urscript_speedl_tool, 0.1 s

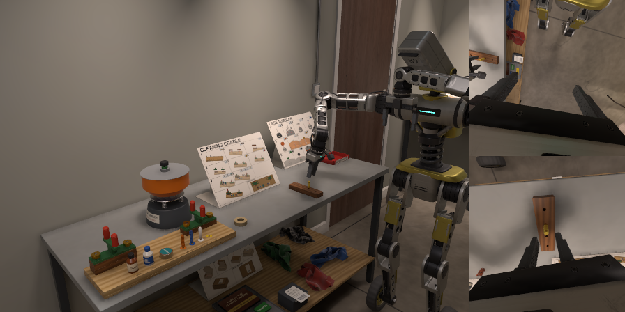R 360 665 1717, -16 98 13, -64 0 -77, 33. L 676 381 1521, 0 100 0, 66 0 -75, 110. Base. Camera 773, -1 31 95, 100 3 0

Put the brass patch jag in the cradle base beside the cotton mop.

speedl(in_tool([0.000, 0.000, 0.005, 0.00, 0.00, 0.00]), a=5) # right
rq_move(177) # right
speedl(in_tool([0.000, 0.000, 0.000, 0.00, 0.00, 0.00]), a=5) # left
rq_move(0) # left
set_base([0.000, 0.000, 0.00])
